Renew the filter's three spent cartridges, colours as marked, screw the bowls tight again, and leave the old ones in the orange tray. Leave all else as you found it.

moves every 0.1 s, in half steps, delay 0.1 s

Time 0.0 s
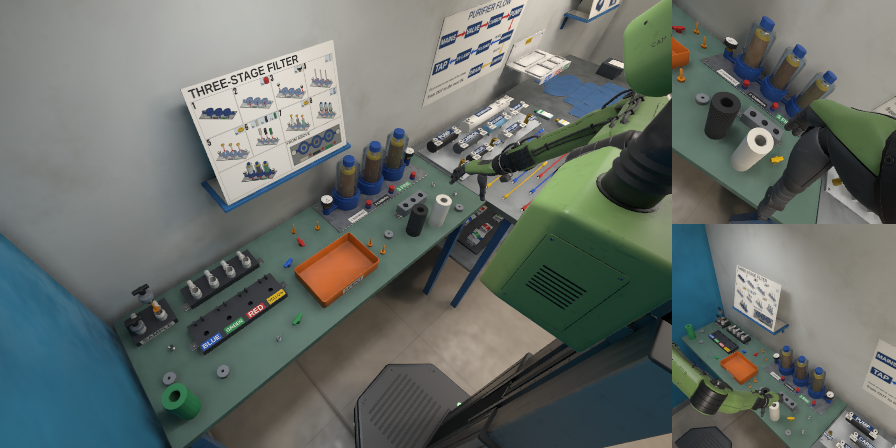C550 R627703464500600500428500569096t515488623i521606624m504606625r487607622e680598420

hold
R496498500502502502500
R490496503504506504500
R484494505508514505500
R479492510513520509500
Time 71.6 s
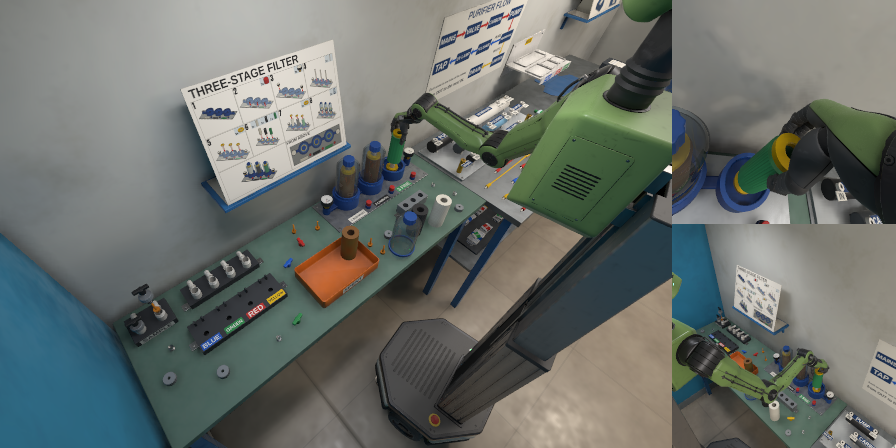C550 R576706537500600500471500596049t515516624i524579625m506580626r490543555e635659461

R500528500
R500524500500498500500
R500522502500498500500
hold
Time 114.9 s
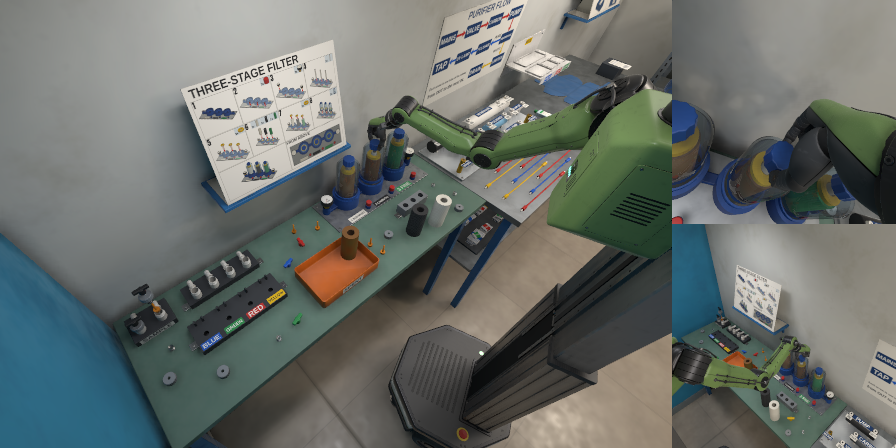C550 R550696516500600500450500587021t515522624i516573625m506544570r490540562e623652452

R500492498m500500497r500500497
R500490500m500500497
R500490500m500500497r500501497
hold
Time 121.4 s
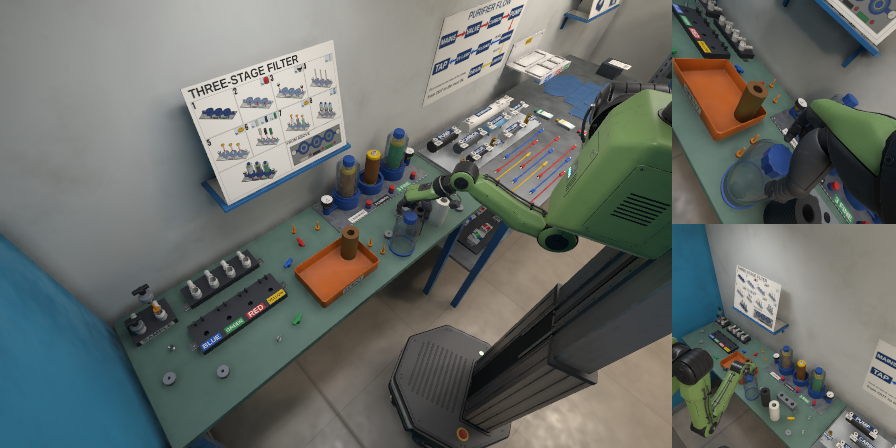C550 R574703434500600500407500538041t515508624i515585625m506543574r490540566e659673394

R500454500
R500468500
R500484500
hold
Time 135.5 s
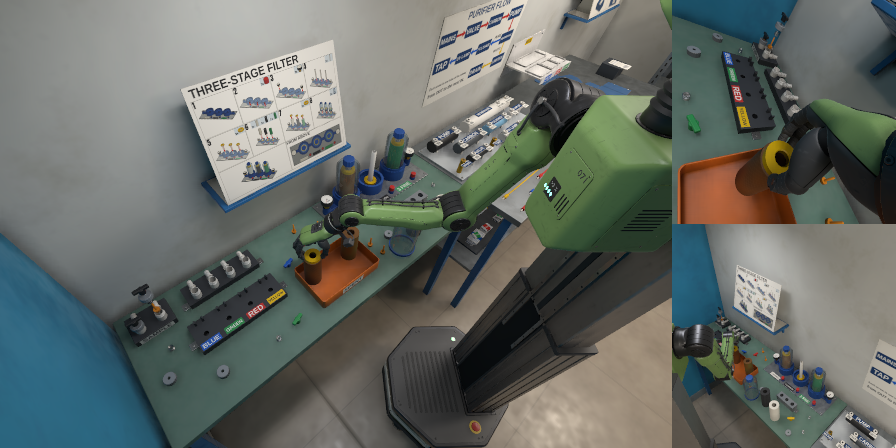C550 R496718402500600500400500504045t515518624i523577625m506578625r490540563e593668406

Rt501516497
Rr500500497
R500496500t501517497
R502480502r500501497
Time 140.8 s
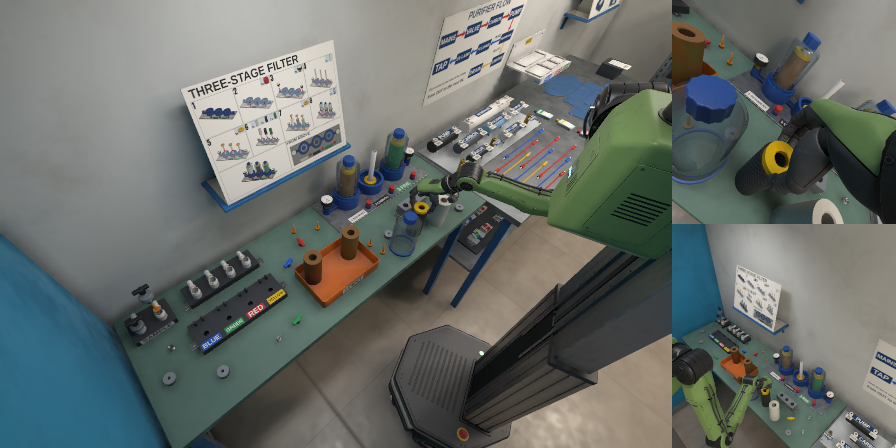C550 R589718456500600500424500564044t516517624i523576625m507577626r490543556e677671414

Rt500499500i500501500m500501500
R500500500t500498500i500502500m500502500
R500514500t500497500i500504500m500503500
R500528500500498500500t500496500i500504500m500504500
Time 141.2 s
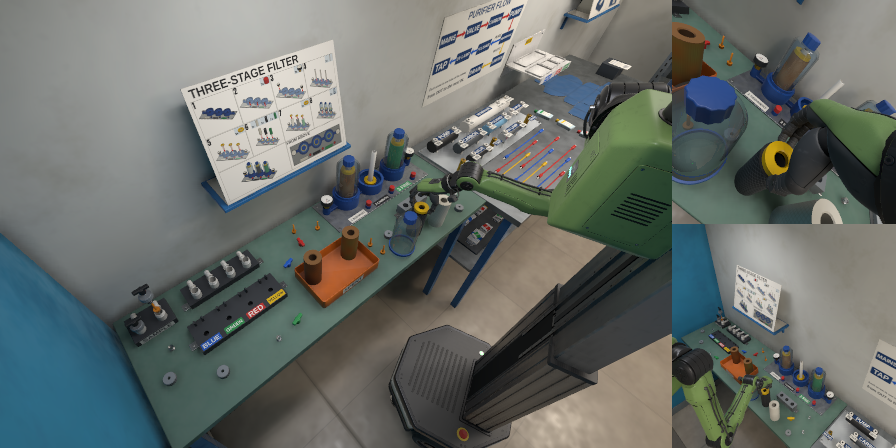C550 R589719456500600500424500564050t516514625i524579626m507579626r490543556e677671414

R500532500t500491500i500510500m500510500r500498504
R502532500500498500500i500509500m500509500r500497506
R500518500i500506500m500506500r500498508
Ri500501500m500501500
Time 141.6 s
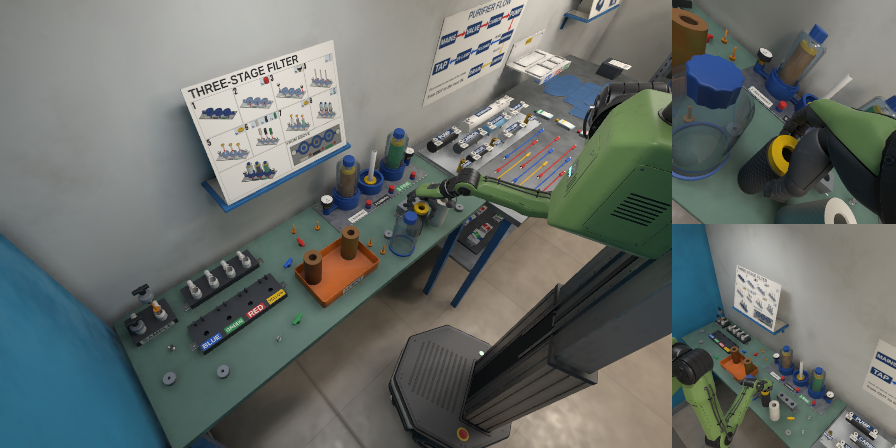C550 R589725456500600500423500563068t516506625i524589626m507589626r490540562e677671413

Rr500500504
Rt499505500i500497500m500496500
R500500500t499512500i500489500m500488500
Rm500488500
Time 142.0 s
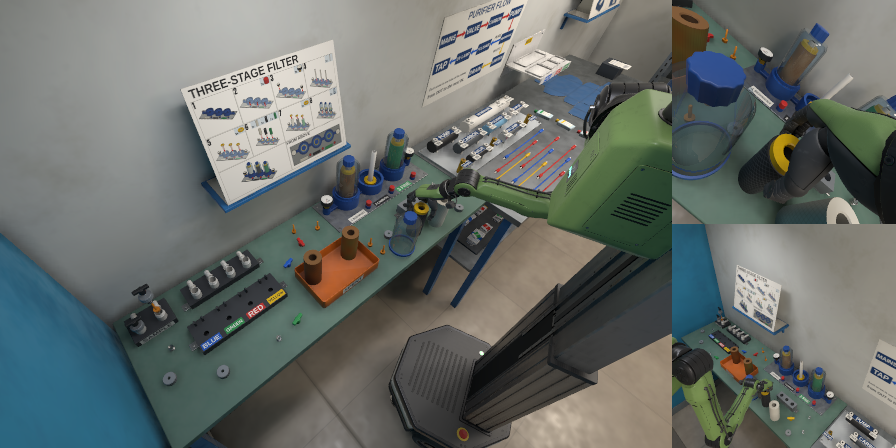C550 R589725456500600500423500563059t515510625i524584626m507584626r490540566e677671413

Rt500509500i500490500m500494500
Rt500502500i500499500m500497499
Rt501514498i499494499m499492498r500500498
Rt502525495i499489498m499487496r500500497
Rt502529494i499487498m499486496r500500497
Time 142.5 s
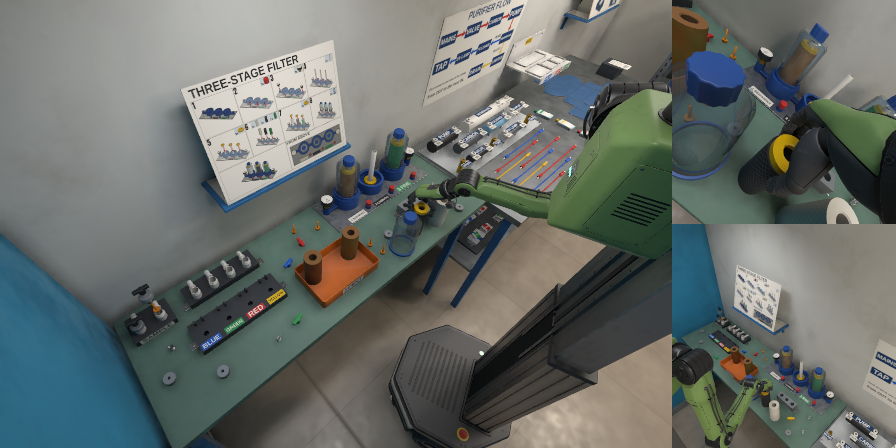C550 R589725456500600500423500563050t515514625i524579626m506580626r490540565e677671413

Rt502530493i499484497m500483495r500500497
Rt502529493r500500497
Rr500500497
Rr500501497
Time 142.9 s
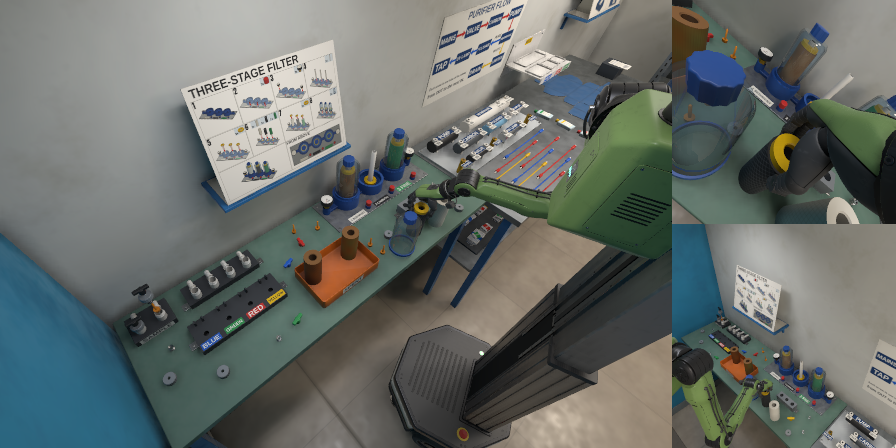C550 R589725456500600500423500563049t515515625i524578625m506579625r490540561e677671413

hold
R500496500r500501498
R500482500
R500460500500502500500m500484496r500501498
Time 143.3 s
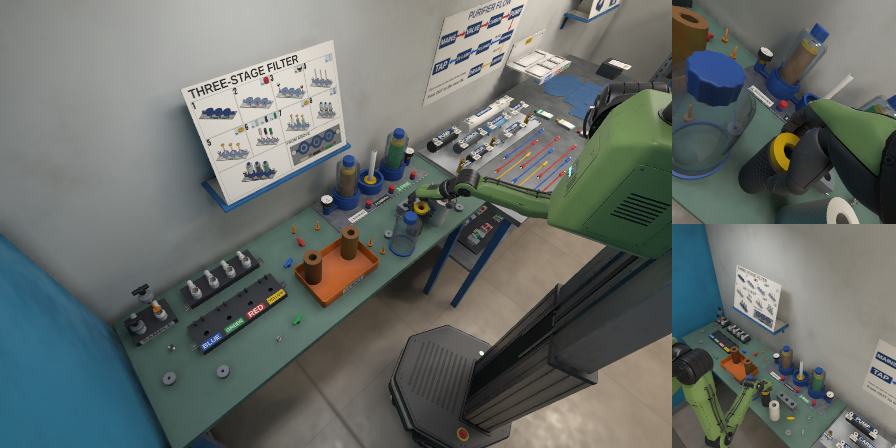C550 R589724456500600500423500563049t515515625i524578625m506579625r490541558e677671413

R498436500500504500500
R496418504500508500500
R484416521500512500500
R471422540500516500500
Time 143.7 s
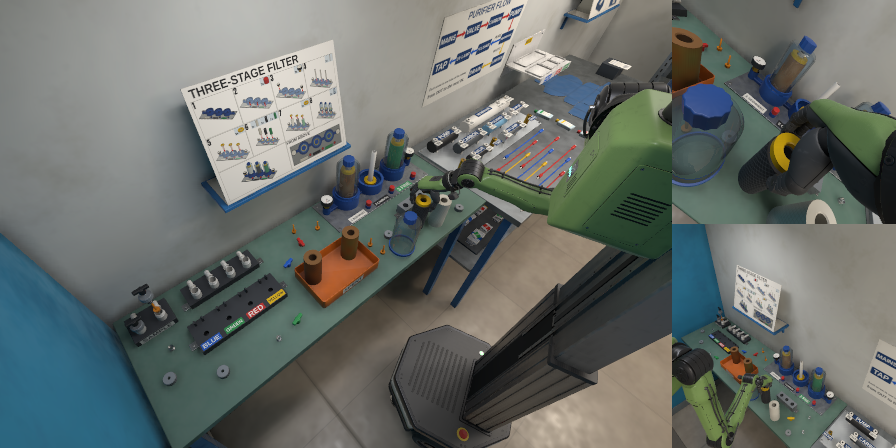C550 R589710457500600500425500567049t515515625i525578625m507579625r490542556e676671417

R458434559500520500500
R451442572500522500500
R449446576500522498500
R449446576500522500500
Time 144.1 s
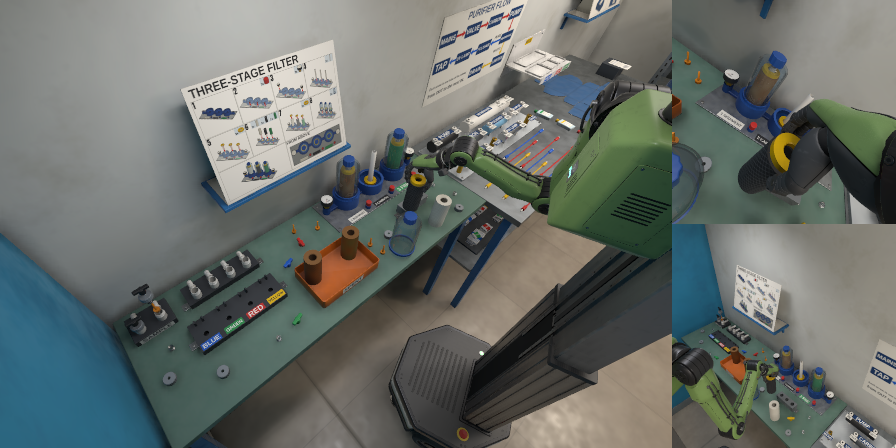C550 R580697470500600500436500577049t515515625i525578625m507579625r490542556e661670430

R451444576500520500500
R452444578502518500500
R452446578502514500500
R450448578500514500500
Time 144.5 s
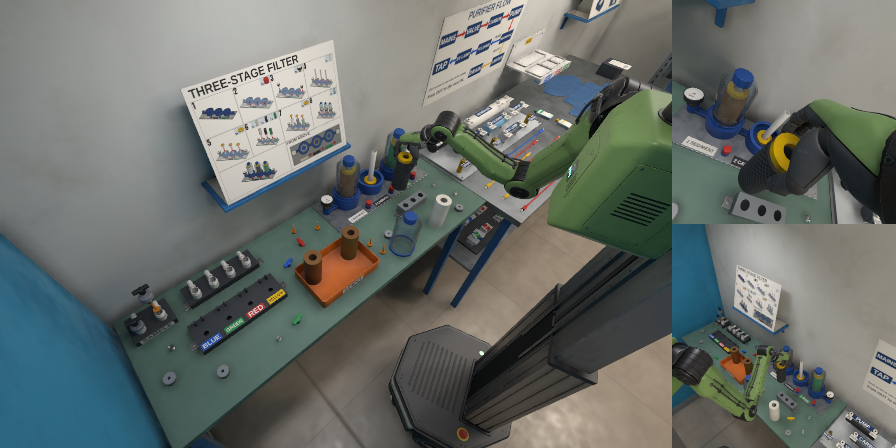C550 R569686486500600500447500585049t515515625i525578625m507579625r490542556e645665442

R450450578500512500500
R450452578502508500500
R450458580502506500500
R450466578
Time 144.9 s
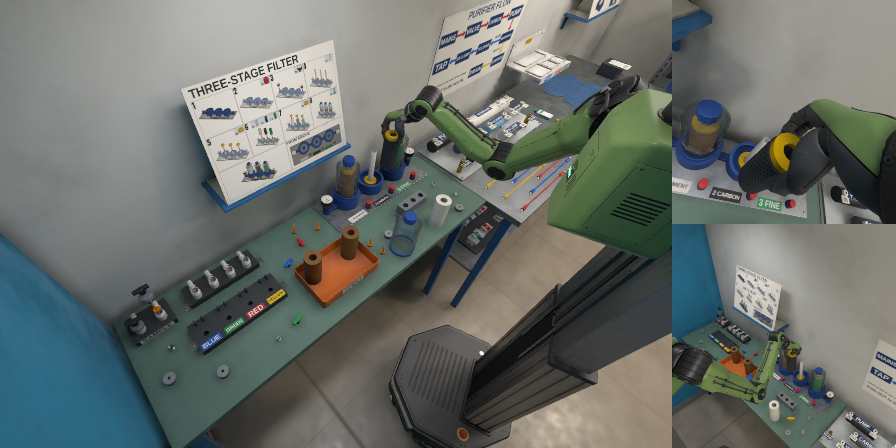C550 R559676502500600500454501589049t515515625i525578625m507579625r490542556e629655451

R459474565
R469482548
R486490525
hold
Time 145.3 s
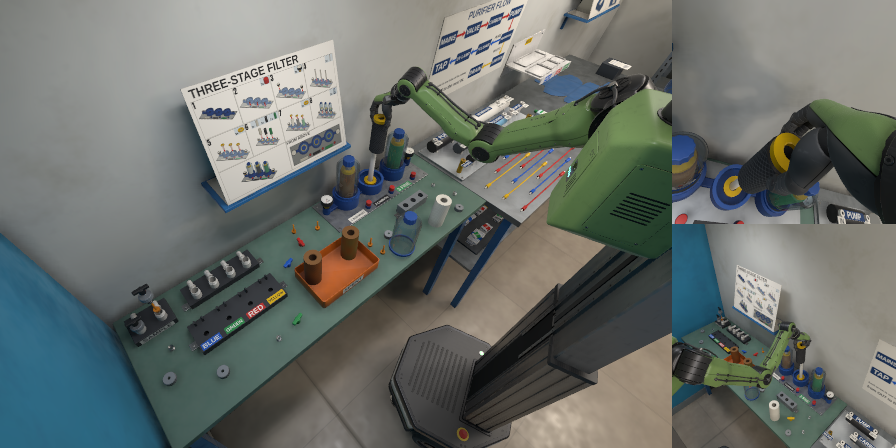C550 R550672515501600499455501589049t515515625i525578625m507579625r490542556e621647456

R502498500
hold
hold
R498516498
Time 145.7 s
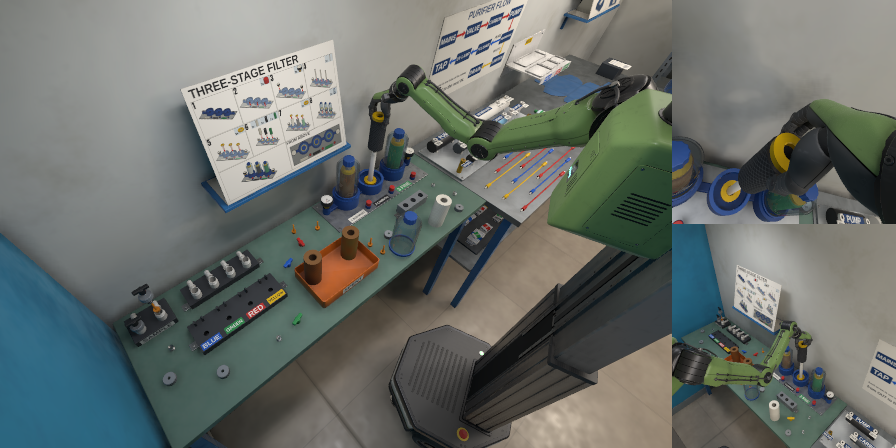C550 R550672515500600500455500589049t515515625i525578625m507579625r490542556e621647456

R498532498500498502500
R500536496
R500528498500498500500
R500536498500498500500
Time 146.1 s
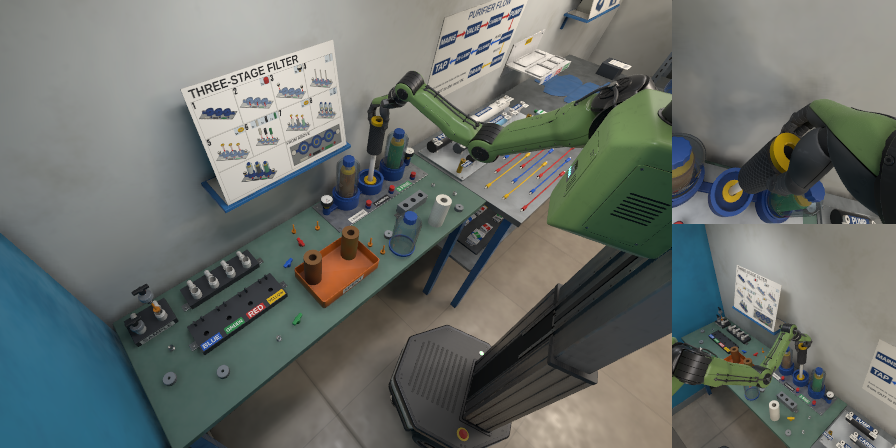C550 R550678515500600500454500589049t515515625i525578625m507579625r490542556e622649455

R500548500500496500500
R500566498500496500500
R500580498500494500500
R500590498500492500500
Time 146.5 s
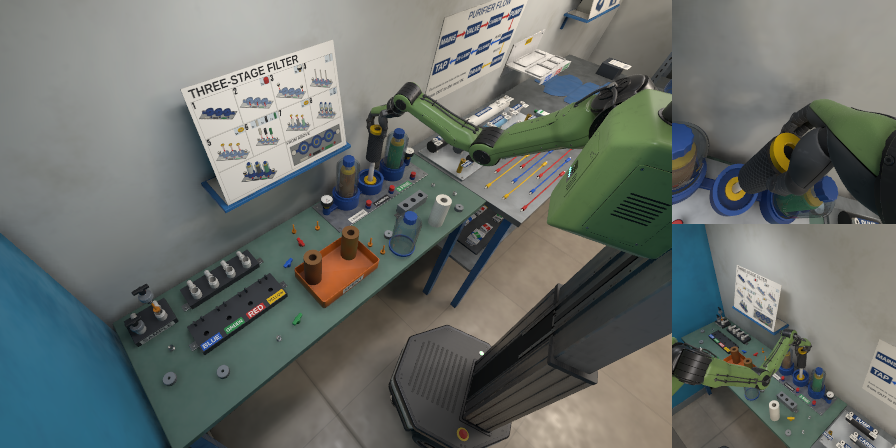C550 R550689515500600500452500587049t515515625i525578625m507579625r490542556e623651452

R500586500502492500500
R502570500
R502552498500496502500
R500534498
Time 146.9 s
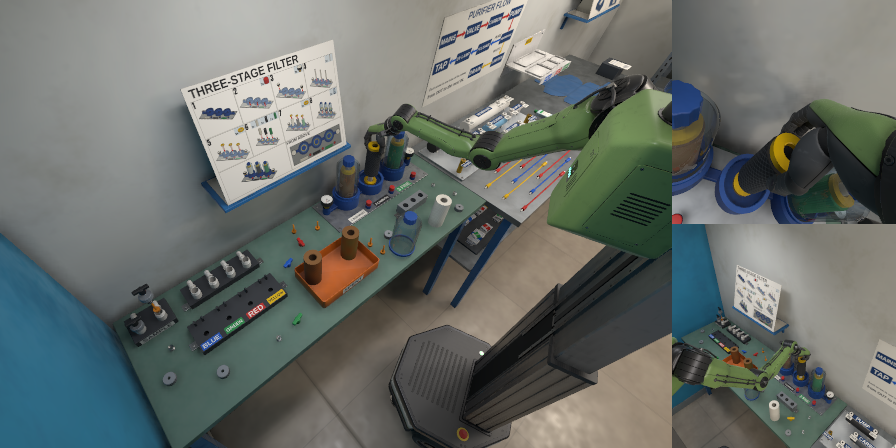C550 R550706515500600500448500585049t515515625i525578625m507579625r490542556e623652451

R500526498500498500500
R500522500500498500500
R500522500500498500500
R500512500
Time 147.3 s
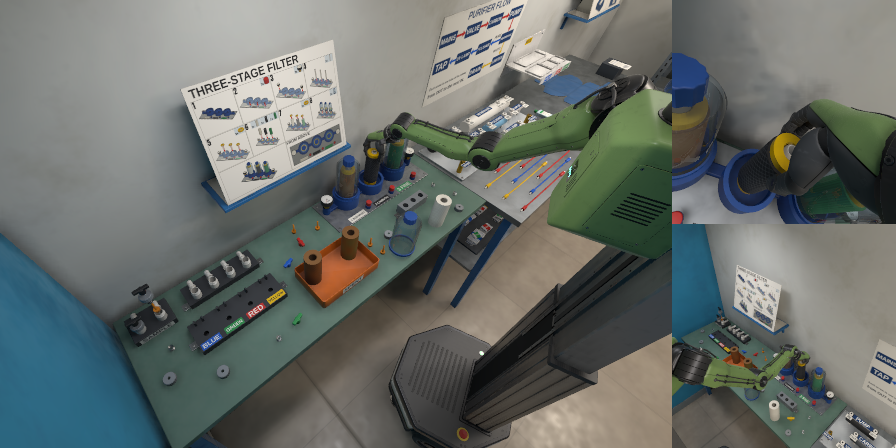C550 R550713515500600500446500584049t515515625i525578625m507579625r490542556e621652450

hold
hold
Rt500515497i499493499m500492498
R500502500t500499500i500499500m500499500
Rt500499500i500502500m500501500
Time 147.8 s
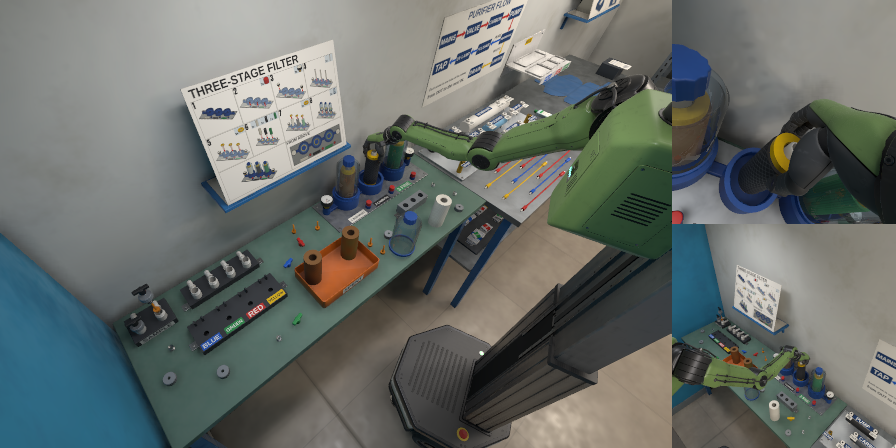C550 R550713515500600500446500584051t515513624i525579625m507579625r490542556e621652450

Rt500498500i500503500m500503500
Rt500498500i500504500m500504500
Rt500492500i500508500m500508500r500499502
R500500500t500490500i499510500m500510500r500499505
Rt500493500i499507500m500507500r500498506
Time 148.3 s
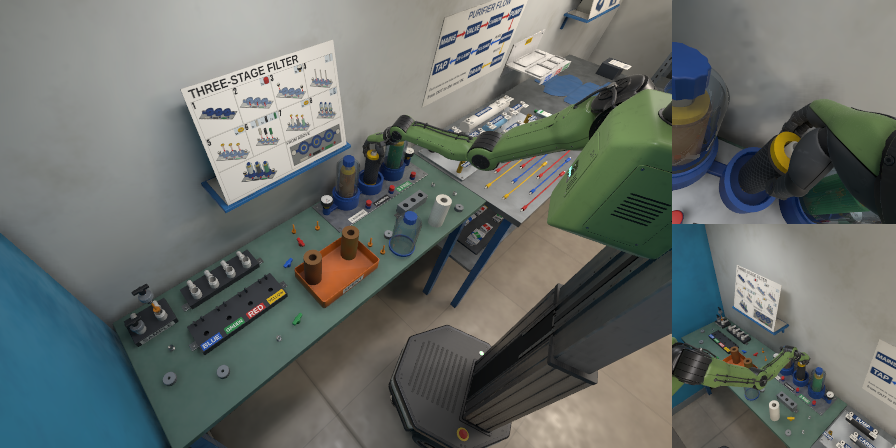C550 R550714515500600500446500584064t515508624i525586625m507586625r490542557e621652450

Rr500499506
Rm499500500r500500505
Rr500500503
Rr500500502
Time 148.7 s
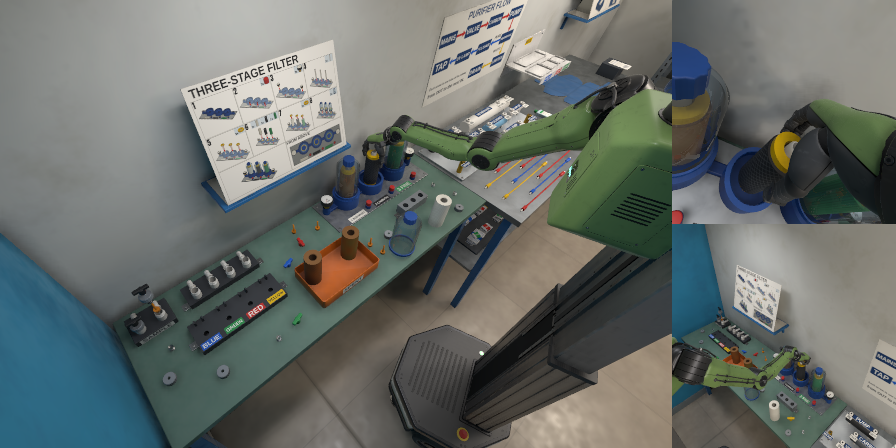C550 R550714515500600500446500584073t515502624i524591625m506591625r490540565e621652450

hold
hold
R500484500
R500460500500502500500
R502438498500504500500
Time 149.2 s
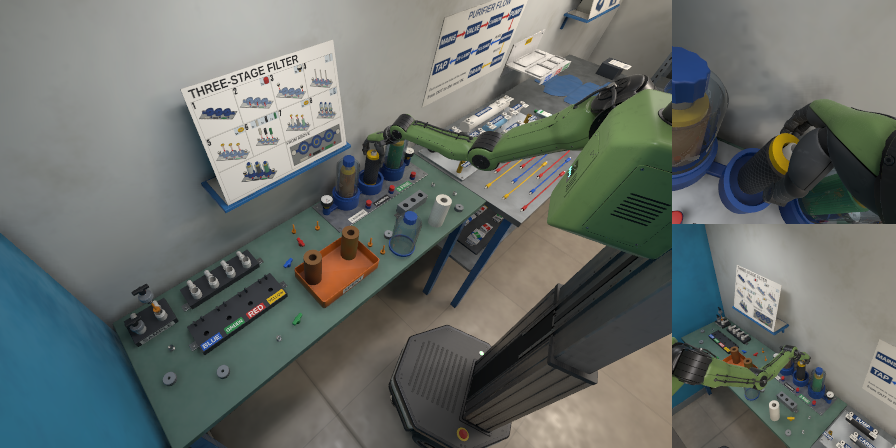C550 R550710515500600500446500584073t515502624i524591625m506591625r490540566e622652451

R501428492500506500500
R508436473
R518454447500498500500
R526474422500492500500
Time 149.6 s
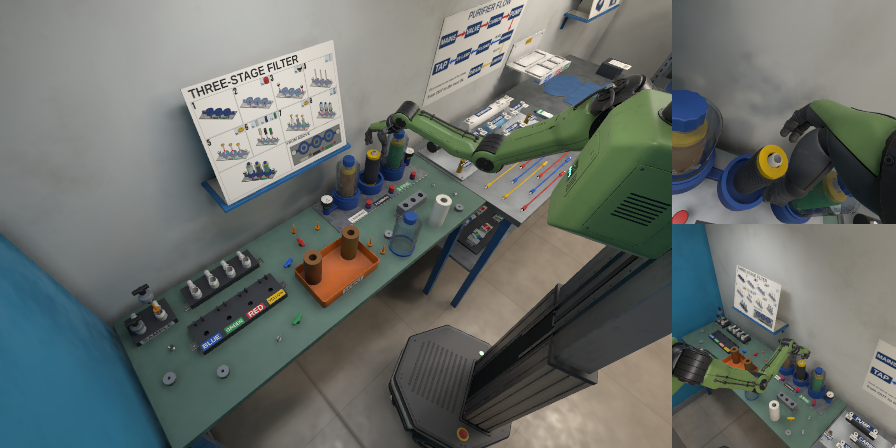C550 R552697510499600500448499585073t515502624i524591625m506591625r490540566e628656449

R531486405500488500500
R534494395498484498500
R534498393498482498500
R532498395498480500500
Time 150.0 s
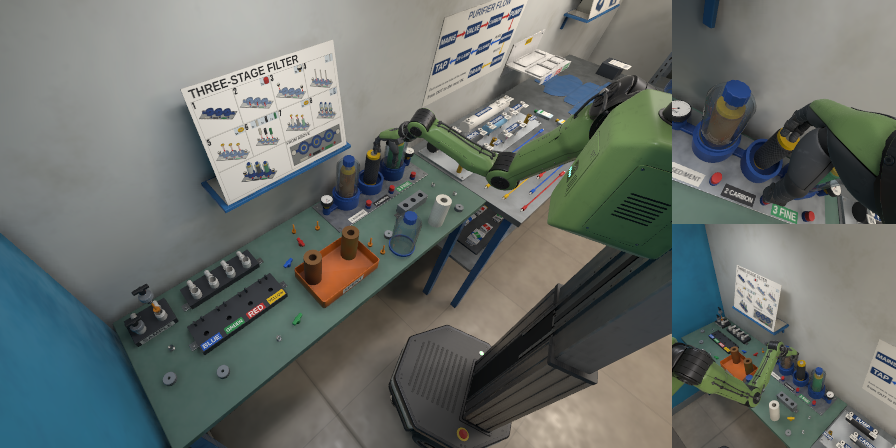C550 R559695490500600500439499580073t515502624i524591625m506591625r490540566e639665439

R530498395500478500500
R532498395500476500500
R532498393498474498500
R532496393498472498500
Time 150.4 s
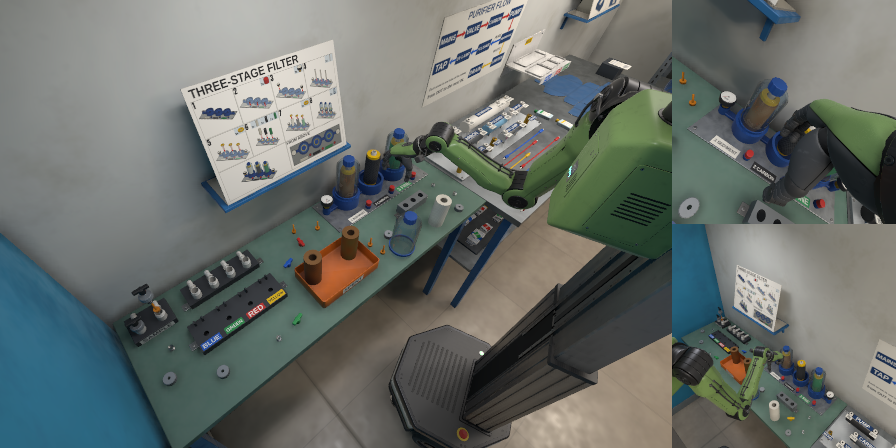C550 R567694468500600500427499568073t515502624i524591625m506591625r490540566e649671426

R532496393500470500500
R532496395500470500500
R532496397498470500500
R529496408498472498500
